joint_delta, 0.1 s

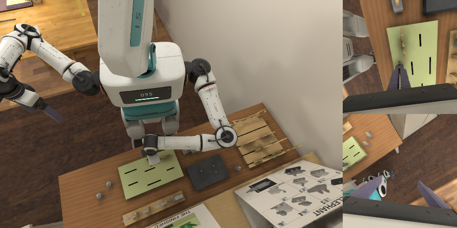R joints 70 138 -37 132 -51 107 -144, 130 -440 320, 0 0 -100, -48 -88 0, 128. L joints 79 13 -97 111 -105 81 23, 324 -29 44, 2 -8 -100, 98 22 0, 4. Torso joints 384. Base. Camera 543 21 1008, -44 9 -90, 16 99 3

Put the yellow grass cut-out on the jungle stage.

L501473493473510518500496 B500500500
